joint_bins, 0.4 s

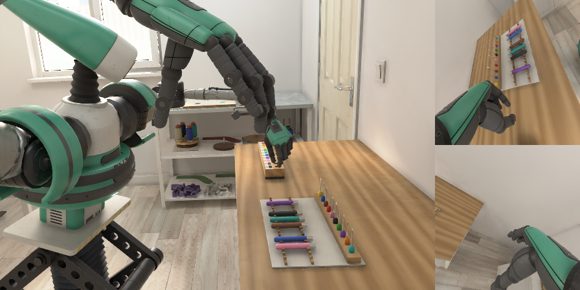R joints 8 121 31 90 114 -79 16, 482 -387 434, 0 0 -100, 100 0 0, 96, tips 15 -12 123, 21 106 124, 4 106 125, -13 107 122, -28 104 102. L joints 83 94 -73 107 101 -63 -43, 456 431 105, 1 25 -97, -64 74 18, 9, tips 15 -30 124, 15 -63 125, 7 -44 74, -10 -40 66, -21 -39 60. Torso joints 201. Base. Camera 600 -780 522, -26 92 -28, 97 26 -5

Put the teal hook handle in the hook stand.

128 128 128 128 128 128 128 255 128 128 128 128 128 128 128 128 128 128 128 128 128 128 128 128 79 135 90 166 90 118 23 128 128 128 128 128 128 128 128 128 128 128 128 128 128 128 128 128 128 128
